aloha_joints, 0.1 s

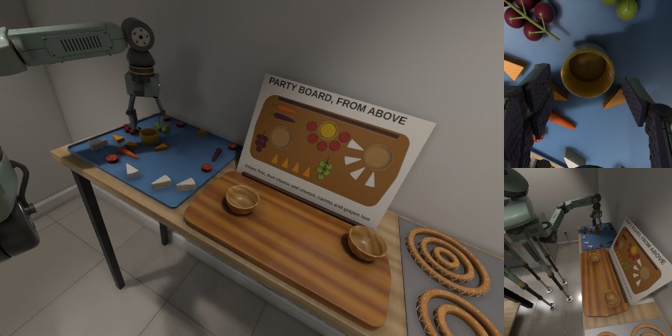R joints -55 105 76 100 72 101 112, 710 20 78, 0 0 -100, 34 -94 0, 68. Torso joints 583. Base. Camera 83 -346 435, 81 1 -58, 13 -98 16
[-0.956, 1.841, 1.324, 1.737, 1.251, 1.760, 1.951, 0.56, 0.583, 0.000, 0.000, 0.000]

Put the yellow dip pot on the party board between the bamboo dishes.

[-0.959, 1.828, 1.337, 1.750, 1.265, 1.747, 1.947, 0.56, 0.583, 0.000, 0.000, 0.000]
